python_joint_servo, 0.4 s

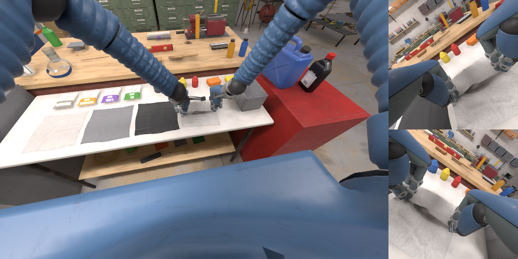R joints 120 14 10 109 15 28 -29, 695 -273 836, 1 1 -100, 100 1 1, 0, tips 25 66 199, 37 81 200, 8 78 199, -22 81 194. L joints 112 -9 33 93 58 38 -55, 700 -66 841, 2 -1 -100, -100 6 -2, 0, tips 25 -67 198, 36 -83 201, 7 -78 198, -22 -81 193. Torso joints 320. Camera 95 -17 1473, 57 -11 -81, -19 -98 0
right.servo_j([2.096, 0.243, 0.170, 1.906, 0.268, 0.487, -0.511])
right.gripper.move(0.000)
right.move_thumb(0.025, 0.066, 0.199)
right.move_index(0.037, 0.081, 0.200)
right.move_middle(0.008, 0.078, 0.199)
right.move_ring(-0.022, 0.081, 0.194)
left.servo_j([1.958, -0.163, 0.578, 1.628, 1.013, 0.671, -0.965])
left.gripper.move(0.000)
left.move_thumb(0.025, -0.067, 0.198)
left.move_index(0.036, -0.083, 0.201)
left.move_middle(0.007, -0.078, 0.198)
left.move_ring(-0.022, -0.081, 0.193)
torso.move(0.320)

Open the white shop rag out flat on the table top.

right.servo_j([2.132, 0.232, 0.161, 1.920, 0.282, 0.466, -0.511])
right.move_thumb(0.026, 0.066, 0.198)
right.move_index(0.037, 0.084, 0.200)
right.move_middle(0.007, 0.084, 0.200)
right.move_ring(-0.022, 0.084, 0.194)
left.servo_j([1.991, -0.161, 0.584, 1.640, 1.052, 0.661, -0.992])
left.move_thumb(0.026, -0.066, 0.198)
left.move_index(0.037, -0.084, 0.200)
left.move_middle(0.007, -0.084, 0.199)
left.move_ring(-0.022, -0.085, 0.193)
